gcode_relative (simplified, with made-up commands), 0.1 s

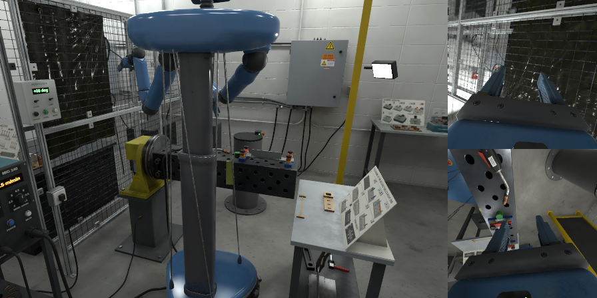R 587 125 434, 16 -29 -94, 98 14 13, 56. L 352 680 727, 46 78 -42, -86 51 0, 68. Base. Camera -1221 -437 791, 91 26 -31, 28 -96 1

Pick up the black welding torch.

T1 G91 G1 X-0.1 Y-0.4 Z0.1
M100 (base) -8.9 9.8 3.0
